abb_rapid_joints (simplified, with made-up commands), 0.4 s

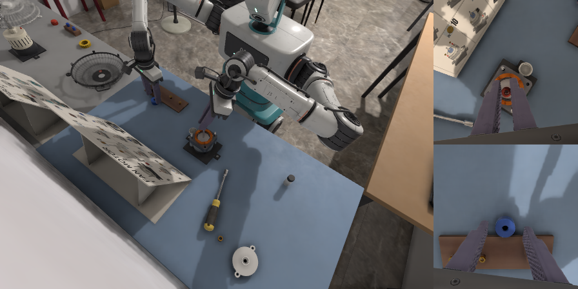R joints 126 46 -125 109 -69 76 -127, 432 -232 991, 0 0 -100, 0 -100 0, 56. L joints 110 39 -83 112 101 -86 34, 439 82 1109, 25 -23 -94, -66 -75 0, 15. Torso joints 368. Base. Camera 757 398 1715, -41 -32 -85, -70 71 8
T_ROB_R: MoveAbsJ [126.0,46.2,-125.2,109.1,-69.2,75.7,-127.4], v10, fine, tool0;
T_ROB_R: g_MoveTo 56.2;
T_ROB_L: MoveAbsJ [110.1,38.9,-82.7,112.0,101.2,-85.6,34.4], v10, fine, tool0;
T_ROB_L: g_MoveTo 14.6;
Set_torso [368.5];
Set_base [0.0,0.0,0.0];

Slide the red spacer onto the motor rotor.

T_ROB_L: MoveAbsJ [106.9,39.8,-84.3,114.8,97.5,-83.0,35.5], v80, fine, tool0;
T_ROB_L: g_MoveTo 0.3;
Set_base [-0.1,0.0,0.0];
